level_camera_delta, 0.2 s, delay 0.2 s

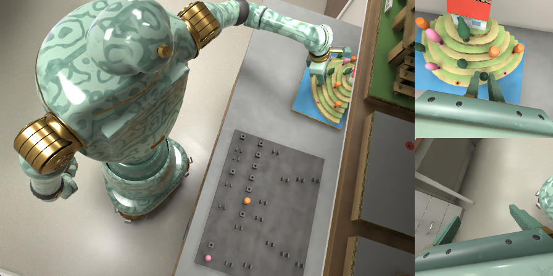R -492 1415 411, -42 53 74, 87 47 16, 110. L 548 1015 630, 46 87 -19, -40 1 -91, 19. Base. Camera 1945, 11 93 35, 99 -11 0

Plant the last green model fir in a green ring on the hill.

R500500500 L500514500500500500498 B500500500
